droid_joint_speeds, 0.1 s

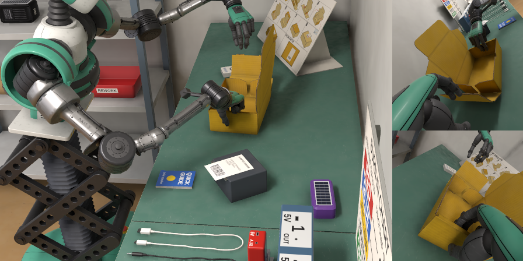R joints 58 24 -52 88 77 -60 -35, 536 43 51, 6 20 -98, 21 95 21, 18, tips 15 30 124, 24 63 125, 6 64 125, -10 40 66, -21 39 60. L joints 52 51 -7 69 94 -95 -64, 555 396 154, 8 -20 -98, -43 88 -22, 49, tips 15 -15 124, 24 -78 125, 6 -80 125, -10 -40 66, -22 -39 60. Torso joints 202. Base. Camera 708 -1508 982, -15 84 -53, 99 13 -8

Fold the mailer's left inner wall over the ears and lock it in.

[-0.06, 0.02, 0.03, 0.01, 0.02, 0.08, -0.07, 0.83, 0.000, 0.000, 0.000, 0.003, -0.014, -0.002, 0.000, 0.000, 0.000, 0.000, 0.000, 0.000, 0.000, 0.000, 0.000, 0.26, -0.20, -0.18, -0.59, -0.05, -0.16, -0.55, 0.53, 0.005, -0.044, -0.005, -0.005, 0.026, -0.005, 0.000, 0.018, -0.005, 0.000, 0.000, -0.015, -0.002, -0.001, -0.015, 0.000, 0.000, 0.000, 0.00]
